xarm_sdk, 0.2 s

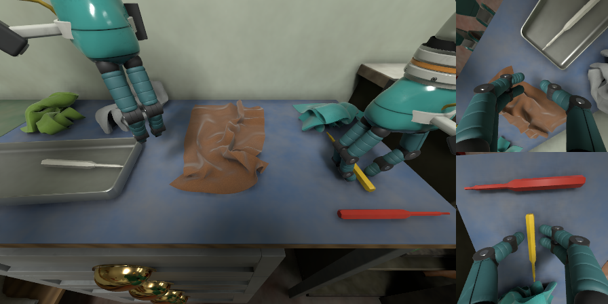R 375 -226 839, 0 0 -100, -1 100 0, 24, tips 0 -21 146, 12 20 147, -12 20 147. L 397 129 914, 2 0 -100, 77 64 1, 25, tips 0 22 146, 12 -20 147, -12 -20 147. Base. Head 0 43. Camera 191 0 1048, 73 0 -68, 0 -100 0
right.set_servo_cartesian([374.6, -225.5, 839.3, -179.9, -0.1, -179.6])
right.set_gripper_position(164)
right.move_thumb(0.0, -21.4, 145.9)
right.move_index(11.5, 20.0, 146.9)
right.move_middle(-11.5, 19.9, 146.8)
left.set_servo_cartesian([397.1, 129.2, 914.3, 179.4, 0.7, 129.9])
left.set_gripper_position(168)
left.move_thumb(0.0, 21.8, 145.8)
left.move_index(11.5, -20.2, 146.7)
left.move_middle(-11.5, -20.4, 146.5)
base.move(0.0, 0.0, 0.0)
head.move(0.1, 42.9)

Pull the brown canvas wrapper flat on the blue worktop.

right.set_servo_cartesian([374.6, -225.5, 850.3, -179.9, -0.1, -179.6])
right.set_gripper_position(162)
right.move_thumb(0.0, -21.2, 145.8)
right.move_index(11.5, 19.8, 147.0)
right.move_middle(-11.5, 19.8, 146.9)
left.set_servo_cartesian([397.0, 129.2, 914.2, 179.4, 0.7, 129.9])
left.set_gripper_position(167)
left.move_thumb(0.0, 21.5, 145.9)
left.move_index(11.5, -21.0, 146.7)
